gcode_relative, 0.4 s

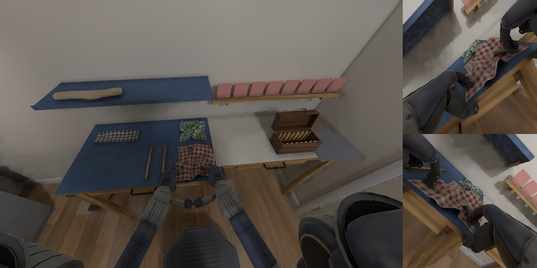R 378 -80 806, 30 1 -95, 95 14 30, 34, tips 16 26 123, 24 75 125, 6 75 124, -9 40 59, -21 40 53. L 378 94 805, 30 -2 -95, -94 13 -30, 43, tips 15 -20 124, 24 -78 126, 6 -78 125, -10 -40 66, -21 -39 60. Base. Head -6 49. Camera 107 -8 1443, 66 -7 -75, -10 -100 0

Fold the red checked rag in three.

T1 G91 G1 X0.0 Y-2.0 Z0.3 A1.4 B-1.8 C-4.3 S43.9
T1 M100 (thumb) -1.5 -14.5 2.4
T1 M100 (index) 0.6 4.7 0.5
T1 M100 (middle) 0.1 2.6 1.3
T1 M100 (ring) 0.0 -0.1 7.7
T1 M100 (little) -0.5 -0.6 6.7
T2 G91 G1 X0.1 Y8.8 Z0.4 A-1.4 B-1.6 C3.9 S42.7
T2 M100 (thumb) -0.1 6.9 0.5
T2 M100 (index) 0.0 0.0 0.1
T2 M100 (middle) 0.1 1.5 0.5
T2 M100 (ring) 0.0 0.0 1.9
